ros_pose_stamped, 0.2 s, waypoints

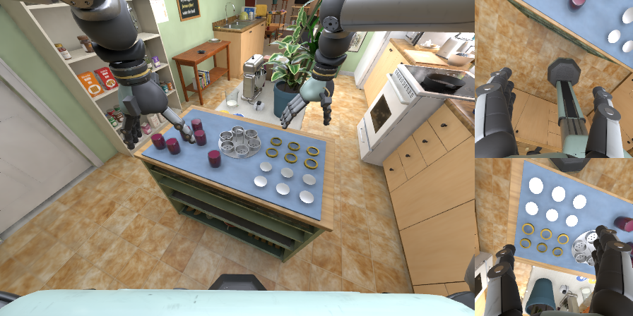R 600 -231 1218, 0 0 -100, 0 100 0, 126, tips 0 -75 145, 23 74 147, 0 74 147, -23 74 147. L 444 198 1271, 0 0 -100, 0 -100 0, 126, tips 0 76 145, 23 -74 147, 0 -74 147, -23 -74 147. Base. Camera 134 1 1541, 67 1 -74, 1 -100 0
right_pose: {position: {x: 0.5996, y: -0.2312, z: 1.2184}, orientation: {x: 0.000, y: -1.000, z: 0.000, w: 0.001}}
right_gripper: {position: 0.1261}
right_thumb: {thumb_x: 0.0000, thumb_y: -0.0753, thumb_z: 0.1451}
right_index: {index_x: 0.0230, index_y: 0.0736, index_z: 0.1467}
right_middle: {middle_x: 0.0000, middle_y: 0.0736, middle_z: 0.1467}
right_ring: {ring_x: -0.0230, ring_y: 0.0736, ring_z: 0.1467}
left_pose: {position: {x: 0.4442, y: 0.1982, z: 1.2713}, orientation: {x: -1.000, y: 0.000, z: 0.001, w: 0.000}}
left_gripper: {position: 0.1261}
left_thumb: {thumb_x: 0.0000, thumb_y: 0.0757, thumb_z: 0.1449}
left_index: {index_x: 0.0230, index_y: -0.0740, index_z: 0.1466}
left_middle: {middle_x: 0.0000, middle_y: -0.0740, middle_z: 0.1466}
left_ring: {ring_x: -0.0230, ring_y: -0.0740, ring_z: 0.1466}
base: {forward: 0.0000, left: 0.0000, turn_left: 0.000}

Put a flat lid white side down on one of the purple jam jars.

right_pose: {position: {x: 0.5928, y: -0.2356, z: 1.2047}, orientation: {x: 0.018, y: -1.000, z: 0.000, w: 0.002}}
right_gripper: {position: 0.1225}
right_thumb: {thumb_x: 0.0000, thumb_y: -0.0693, thumb_z: 0.1451}
right_index: {index_x: 0.0230, index_y: 0.0676, index_z: 0.1468}
right_middle: {middle_x: 0.0000, middle_y: 0.0676, middle_z: 0.1468}
right_ring: {ring_x: -0.0230, ring_y: 0.0676, ring_z: 0.1468}
left_pose: {position: {x: 0.4408, y: 0.2031, z: 1.2638}, orientation: {x: -0.998, y: -0.039, z: 0.027, w: -0.039}}
left_gripper: {position: 0.1226}
left_thumb: {thumb_x: 0.0000, thumb_y: 0.0697, thumb_z: 0.1449}
left_index: {index_x: 0.0230, index_y: -0.0680, index_z: 0.1466}
left_middle: {middle_x: 0.0000, middle_y: -0.0680, middle_z: 0.1465}
left_ring: {ring_x: -0.0230, ring_y: -0.0680, ring_z: 0.1465}
